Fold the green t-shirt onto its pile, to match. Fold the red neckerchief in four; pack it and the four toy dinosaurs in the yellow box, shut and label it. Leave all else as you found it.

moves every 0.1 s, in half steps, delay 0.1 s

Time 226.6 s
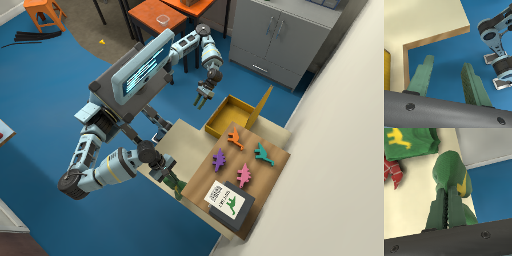C563 R473746306547581465440500420004e377715298 L497785431449561439449535578040e508740539

hold
hold
hold
hold
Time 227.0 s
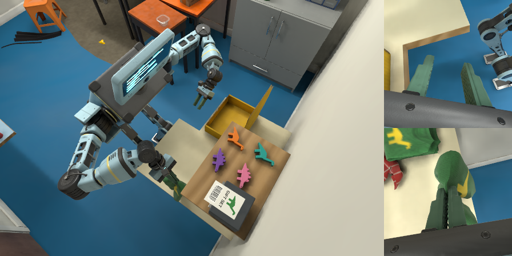C563 R473746306547581465440500420004e377715298 L497785431449561439449535578040e508740539

hold
hold
hold
hold
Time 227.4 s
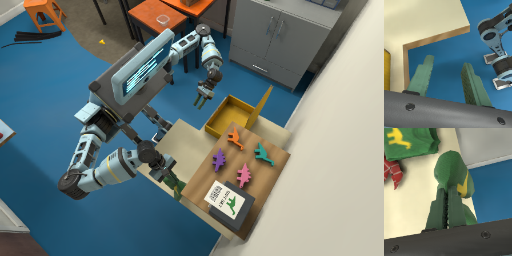C563 R473746306547581465440500420004e377715298 L497785431449561439449535578040e508740539

hold
hold
hold
hold
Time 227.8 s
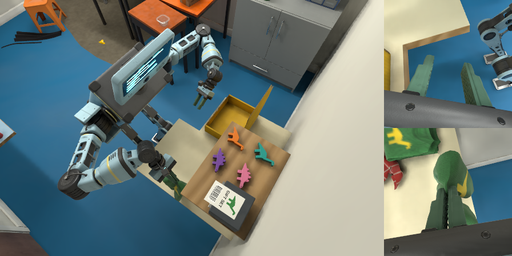C563 R473746306547581465440500420004e377715298 L497785431449561439449535578040e508740539

hold
hold
hold
hold
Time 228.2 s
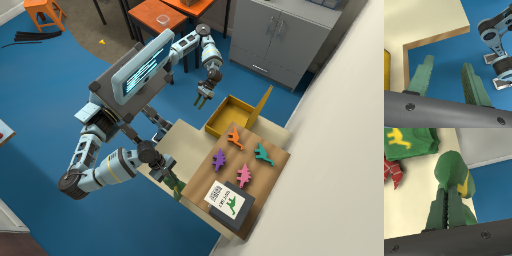C563 R473746306547581465440500420004e377715298 L497785431449561439449535578040e508740539

hold
hold
hold
hold
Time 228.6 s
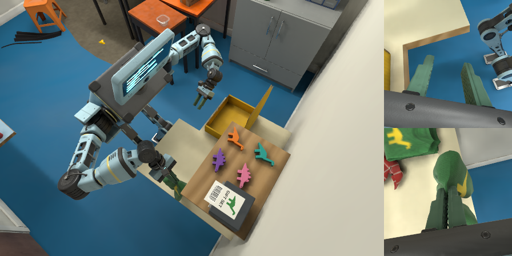C563 R473746306547581465440500420004e377715298 L497785431449561439449535578040e508740539

R502508501496500502500
R504516505491500505500
R507524511487500510500
R512530514485500513500
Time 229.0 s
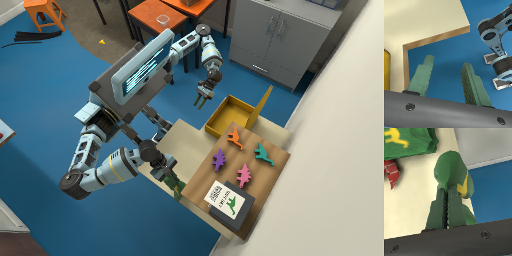C563 R474749307544581460440493420004e381714298 L497785431449561439449535578040e508740539

R512530517483500512500
R512530517484500511500e543488510
R514526518484500511500
R514524521486500512500
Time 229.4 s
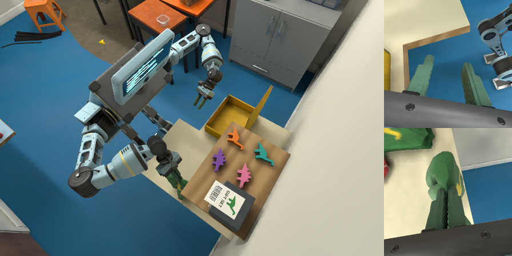C563 R477755311537579451442478422004e390712300 L497785431449561439449535578040e508740539

R517524523487500510500
R517522523487500510500
R517522523485500509500
R517522523485500509500
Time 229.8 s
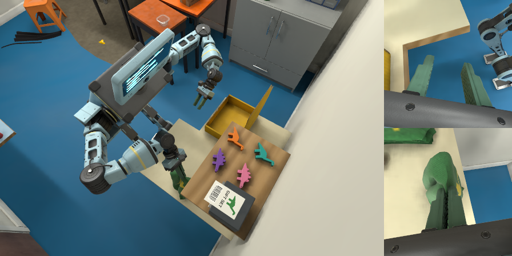C563 R481760316531576443444466425004e401711304 L497785431449561439449535578040e508740538

R517524523487500510500
R517522523487500510500
R517524523488500509500
R517524523491500508500
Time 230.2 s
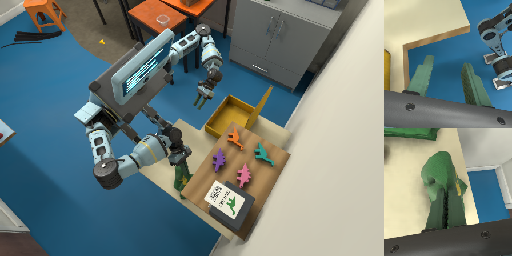C563 R485766321526572435446455429004e412712308 L497785431449561439449535578040e508740538

R516524522491500508500
R516524522491500505500
R517526521491500505500e544506529
R517526523492500507500e542504530
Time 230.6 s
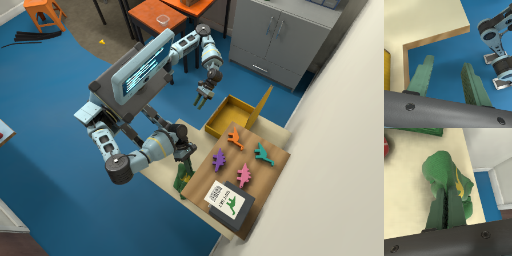C563 R488771326522568430449447432004e422713314 L497785431449561439449535578040e508740538

R517526523492500507500
R516526522492500507500
R514526521491500505500
R514528521491500505500
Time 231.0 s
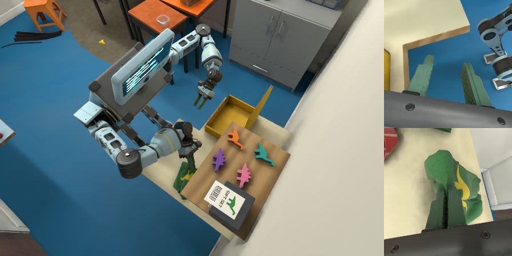C563 R492778331518564426452440436004e430716320 L497785431449561439449535578040e508740538

R517528521494500505500
R517526521e528504529
R516528522499498502500e527494534
R516528522499498502500e525502530
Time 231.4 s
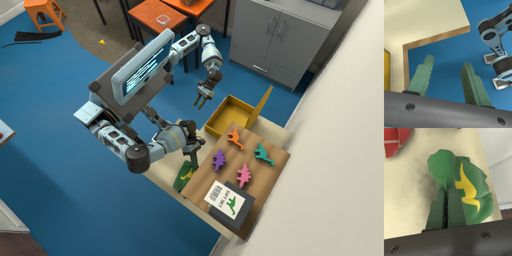C563 R495783335517563424453438438004e437717327 L497785431449561439449535578040e508740538

R514530521499500502500e526514528
R514532518499500502500e523520523
R512524517499500502500e518520516
R507516513e513516513
